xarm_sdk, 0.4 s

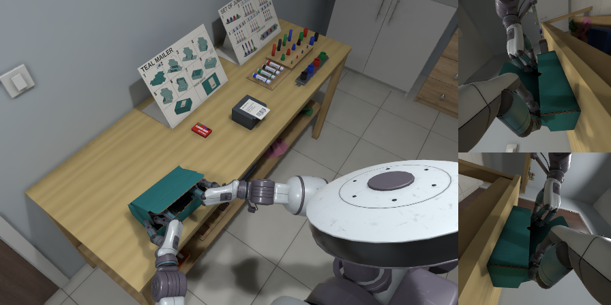R 667 -89 880, 97 1 -24, 6 95 29, 0, tips 22 39 152, 30 55 152, 7 60 154. L 670 102 879, 97 0 -24, -7 96 -29, 4, tips 20 -36 153, 30 -56 153, 6 -63 155. Base. Camera 141 341 1920, 40 -47 -79, -74 -67 2
right.set_servo_cartesian([667.4, -88.5, 880.4, 129.7, 67.5, 128.2])
right.set_gripper_position(0)
right.move_thumb(21.6, 39.3, 152.0)
right.move_index(30.1, 55.5, 152.2)
right.move_middle(6.8, 60.4, 154.2)
left.set_servo_cartesian([670.1, 101.8, 879.4, -129.9, 67.9, -127.9])
left.set_gripper_position(27)
left.move_thumb(19.9, -35.6, 152.6)
left.move_index(29.8, -56.4, 152.8)
left.move_middle(6.1, -63.1, 154.5)
base.move(0.0, 0.0, 0.0)

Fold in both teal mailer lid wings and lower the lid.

right.set_servo_cartesian([667.4, -88.8, 880.3, 129.5, 67.5, 127.9])
right.move_thumb(26.4, 59.9, 145.4)
right.move_index(28.2, 42.8, 145.9)
right.move_middle(6.9, 53.1, 150.4)
left.set_servo_cartesian([618.7, 114.2, 893.7, -132.6, 67.0, -128.9])
left.set_gripper_position(257)
left.move_thumb(21.2, -25.9, 152.6)
left.move_index(29.7, -81.5, 155.2)
left.move_middle(6.0, -83.2, 153.7)
base.move(0.0, -0.1, 0.0)
